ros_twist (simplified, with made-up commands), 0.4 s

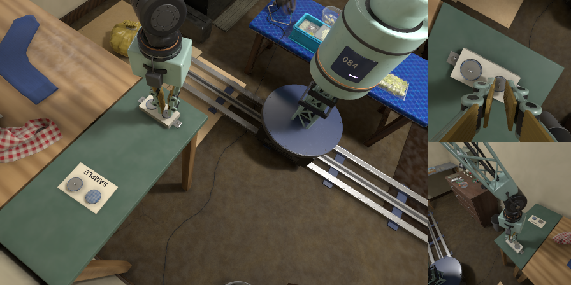R 720 -411 62, 0 0 -100, -34 94 0, 17. Camera 1026 -124 712, -41 -15 -90, -56 82 11

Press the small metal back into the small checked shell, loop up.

twist: {linear: {x: -0.033, y: -0.019, z: 0.190}, angular: {x: -0.01, y: 0.01, z: 0.00}}
gripper: {position: 0.085}
